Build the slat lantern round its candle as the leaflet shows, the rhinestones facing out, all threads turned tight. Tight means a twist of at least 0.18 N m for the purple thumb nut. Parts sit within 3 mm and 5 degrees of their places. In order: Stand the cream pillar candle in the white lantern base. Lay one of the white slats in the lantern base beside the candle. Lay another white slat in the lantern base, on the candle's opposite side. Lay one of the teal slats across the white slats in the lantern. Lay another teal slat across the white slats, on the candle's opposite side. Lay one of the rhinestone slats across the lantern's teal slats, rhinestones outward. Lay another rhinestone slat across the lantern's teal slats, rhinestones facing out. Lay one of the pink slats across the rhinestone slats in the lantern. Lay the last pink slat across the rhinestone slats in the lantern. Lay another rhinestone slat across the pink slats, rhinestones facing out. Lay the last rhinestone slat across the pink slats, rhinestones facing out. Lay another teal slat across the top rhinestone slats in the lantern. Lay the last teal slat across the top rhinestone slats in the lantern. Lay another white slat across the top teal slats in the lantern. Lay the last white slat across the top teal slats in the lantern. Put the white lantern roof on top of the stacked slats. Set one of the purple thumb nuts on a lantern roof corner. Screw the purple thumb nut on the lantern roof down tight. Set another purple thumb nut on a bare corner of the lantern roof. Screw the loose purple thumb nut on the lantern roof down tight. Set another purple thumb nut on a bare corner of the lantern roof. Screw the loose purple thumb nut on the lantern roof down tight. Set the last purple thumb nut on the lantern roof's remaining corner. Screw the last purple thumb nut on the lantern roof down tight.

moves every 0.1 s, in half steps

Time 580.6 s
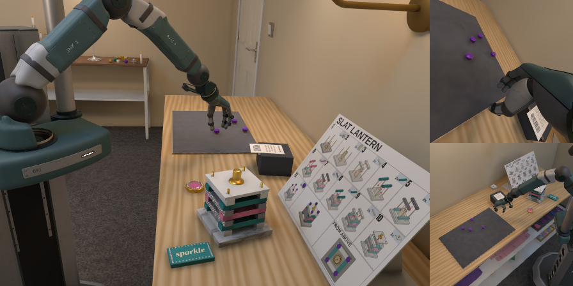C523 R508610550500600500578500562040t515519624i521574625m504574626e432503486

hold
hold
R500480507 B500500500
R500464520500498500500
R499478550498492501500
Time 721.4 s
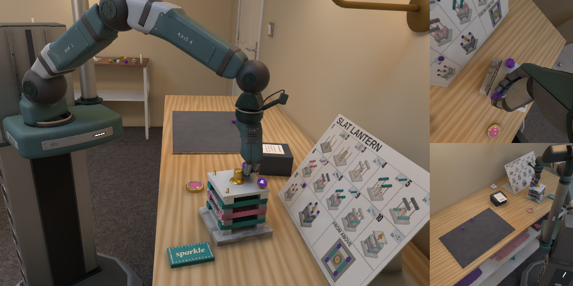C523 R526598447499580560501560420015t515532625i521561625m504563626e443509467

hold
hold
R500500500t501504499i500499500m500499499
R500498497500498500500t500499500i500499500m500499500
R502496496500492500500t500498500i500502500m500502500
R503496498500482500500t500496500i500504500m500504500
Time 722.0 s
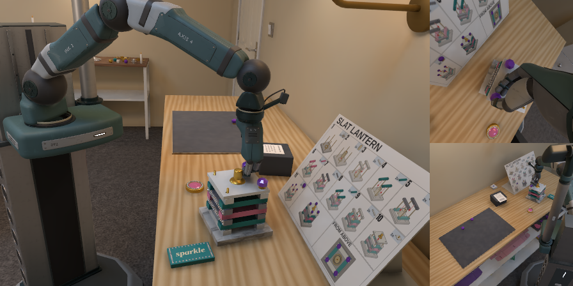C523 R526597447497580560505560420017t515530625i521562625m504564626e443509467

R510496500500446500500i500504500m500503500
R515498504500410500500
R517500510500392500500
R515500514500388500500
R512500516500386500500t500501500
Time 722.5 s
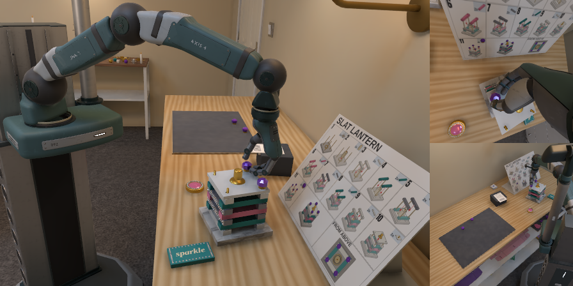C523 R528597448452580536564560453023t515528625i522565625m504566625e449516466

R507500517500386500500
R504500519500384500500
R498500521500384500500
R494500519500384500500
R490498517500384500500
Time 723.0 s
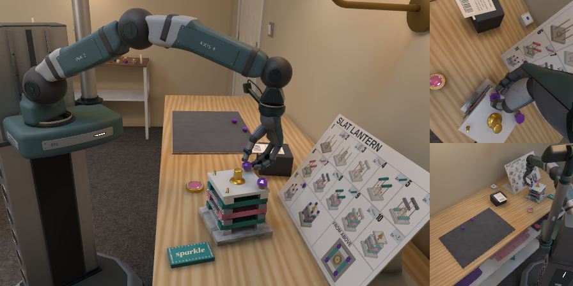C523 R528597451446580474572560535022t515528625i522565625m504566625e452519471

R487500516500386500500
R485500513500388500500
R481500508500388500500
R481498504500388500500
R480498500500390500500
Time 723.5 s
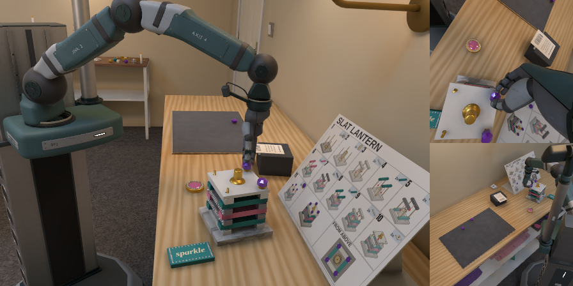C523 R525597452496580440506560580022t515528625i522565625m504566625e447510476

R480500497500392500500
R483500493501394502500
R484500492501396502500
R486500488500398500500
R488500486500404500500
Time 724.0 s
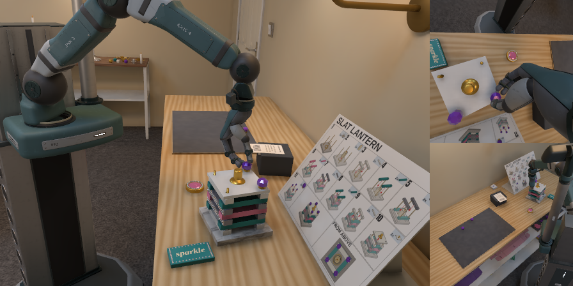C523 R523597451548580463437561549022t515528625i522565625m504566625e440502476

R494498492500440500500
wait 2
R500500500500500500500
hold
R502502499t500506500i500495500m500495500
R502504496
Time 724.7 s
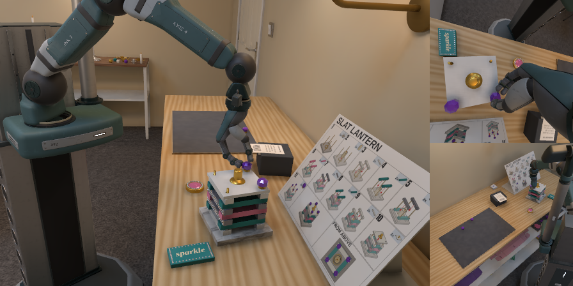C523 R523597451554580472430561537020t515530625i522564625m504565626e438500476

R504508495t500506500i500495500m500494500
R504506495t500501500i500499500m500499500
R507506495500502500500t501505498i499497499m500498499
R507506495500504500500t501508497i499496498
R505506497500508500500t501507498m501497499
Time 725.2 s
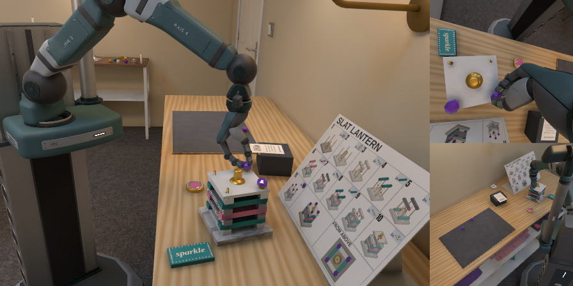C523 R523597450553580471430560538014t515533624i521561625m504563625e439501476

R506506498500522500500
R508506501500540500500
R511506505500572500500
R515506507500598500500
R518506504500612500500
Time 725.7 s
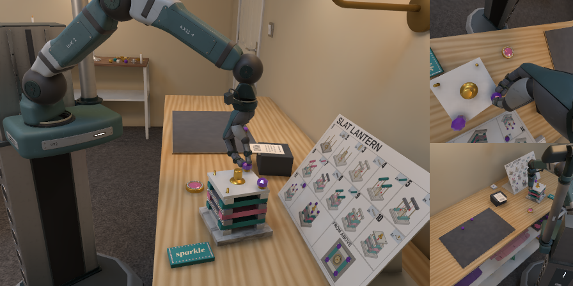C523 R524597451532580449457560567013t514534624i521560625m504563626e442504476

R520506500500616500500
R519506496500618500500
R519506492499616498500
R513506491499596498500m500495498
R509506489500574500500
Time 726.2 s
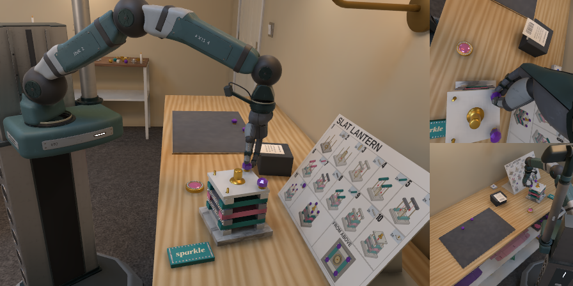C523 R526597452474580446535560572013t515534624i521561625m504563626e449513475

R507504490500564500500
R505504489500562500500
R504504488500562500500
R504506488500562500500
R504504488500564500500
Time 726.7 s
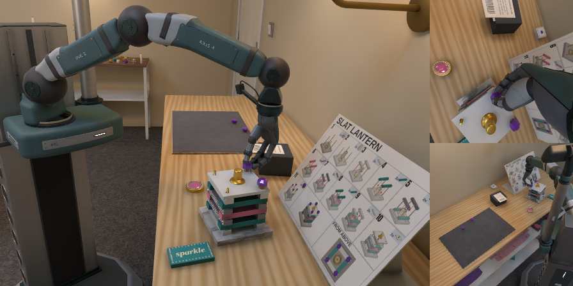C523 R527597451448580469568560541012t515534624i521561625m504563625e452518472

R501504487500564500500
R499506488500562500500
R499504488500562500500
R496504488500564500500
R496504488500564500500
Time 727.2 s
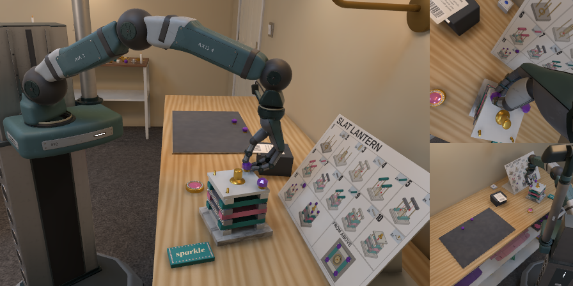C523 R528597450440580502580560497012t515534624i521561625m504562625e452519469

R495504489500562500500
R495504489500562500500
R493504490500564500500
R491504491500564500500
R493504493500562500500
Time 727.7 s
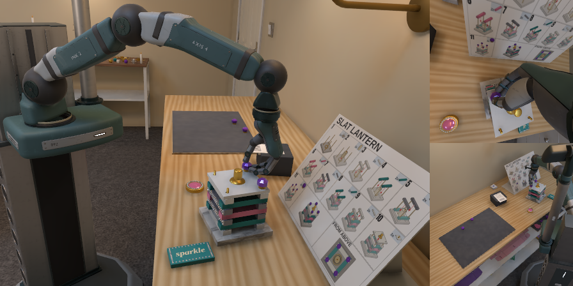C523 R527597448451580535565560453012t515534624i521561625m504562625e450517467

R491504494500560500500
R491504494500562500500
R489504495501566502500
R487504495501586502500
R485504496500598500500
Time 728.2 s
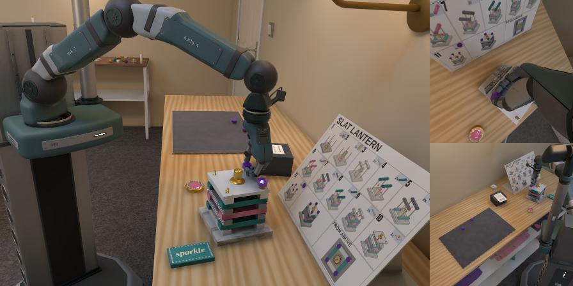C523 R526597447482580557524560424012t514534624i521560624m504561625e445511466

R488504501500568500500
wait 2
R500504503
Rt501504499i500499500m500498500
R501502502t500501500m500499500
R501500502500498500500t500499500i500501500m500501500
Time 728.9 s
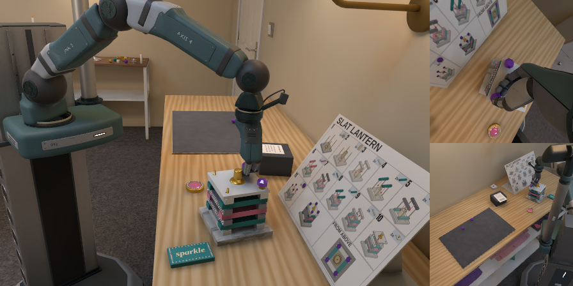C523 R526597447499580560501560420012t514533624i521560625m504561625e443508467

R502498499500492500500t500497500i500503500m500503500
R503496498500482500500t500497500i500504500m500504500
R510496500500446500500t500497500i500502500m500502500
R516498506500410500500t500497500i500501500m500501500
R517500510500392500500t501498500i500501500
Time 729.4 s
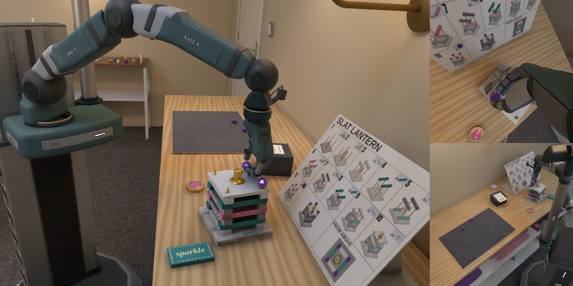C523 R527597447471580552539560430019t514529624i521563625m504565625e446512466

R515500514500388500500
R512500516500386500500m500501500
R507500517500384500500i500501501
R504500519500384500500
R498500521500384500500
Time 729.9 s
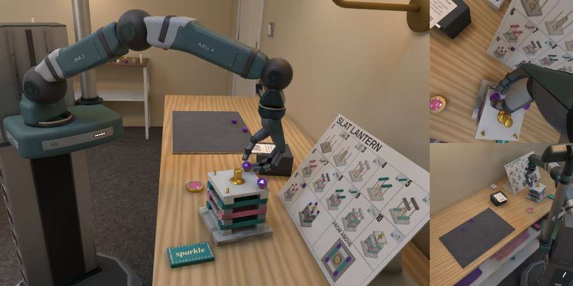C523 R528597450440580499580560501021t515529624i521565626m504565625e452520469

R494500519500384500500
R490498517500386500500
R486500515500386500500
R485500513500386500500
R483500510500388500500
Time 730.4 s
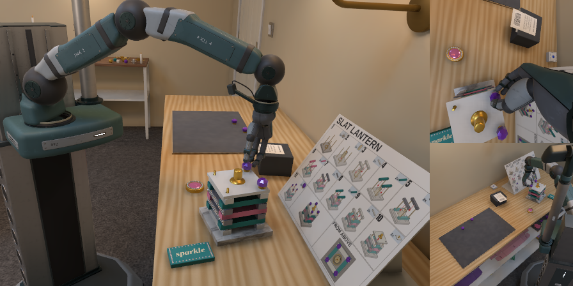C523 R527597452472580447537560571021t515529624i521565626m504565625e450514474

R482500506500390500500
R480498500500390500500
R480498497501392502500
R483500493501394502500
R485500489500394500500
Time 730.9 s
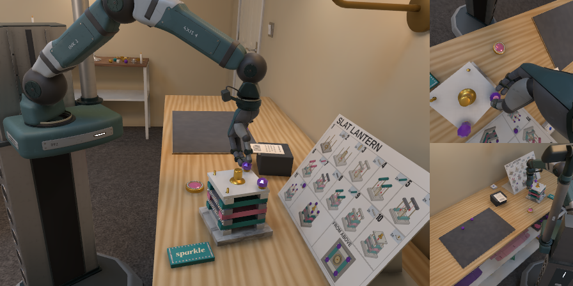C523 R524597452531580448460560569021t515529624i521565626m504565625e443505477

R486500488500398500500
R488500486500406500500
R494500492500440500500
hold
hold
